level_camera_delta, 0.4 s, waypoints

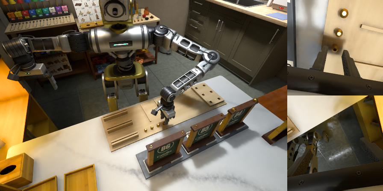R -495 479 533, 0 100 0, -99 0 -16, 110. L 111 713 509, 0 100 0, -41 0 91, 33. Base. Camera 1512, -1 71 71, 100 1 0

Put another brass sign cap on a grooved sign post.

R500500500 L500526500500500500500 B500500500
